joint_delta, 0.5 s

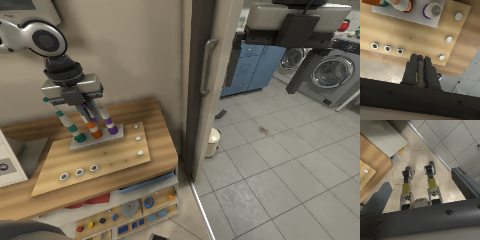R joints 129 28 -102 97 -55 93 -114, 393 -88 1169, 0 0 -100, 0 -100 0, 110. L joints -18 117 16 120 111 -74 67, 350 337 1029, 0 0 -100, 52 -85 0, 12. Torso joints 426. Base. Camera 120 17 1303, 70 15 -70, 21 -98 0

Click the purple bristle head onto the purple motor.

R500500500500500500500500 L383573571296569490366488 B500500500
